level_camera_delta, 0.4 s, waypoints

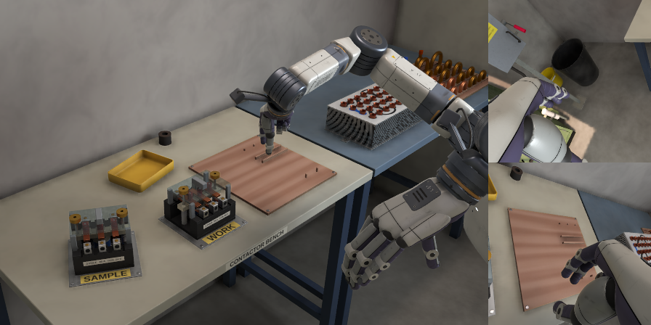R 79 701 1260, 0 100 0, -7 0 100, 32, tips 15 23 124, 24 71 125, 6 70 125, -10 40 66, -21 39 59. L 212 514 602, 0 100 0, 99 0 17, 96, tips 15 12 123, 21 -106 124, 4 -106 125, -13 -107 122, -28 -104 102. Base. Camera 904, 2 51 86, 100 -3 0

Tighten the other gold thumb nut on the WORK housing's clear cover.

done
